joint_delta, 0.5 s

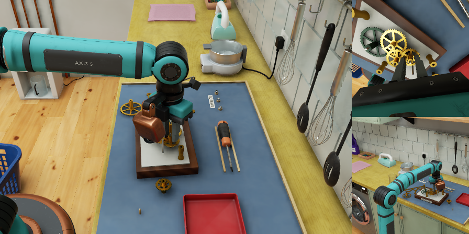R joints 0 1 95 0 84 129, 669 -1 89, 0 0 -100, 78 -63 0, 23. Camera 654 -714 694, 3 79 -61, 100 -4 1

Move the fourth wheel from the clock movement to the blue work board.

R499501500500500501487
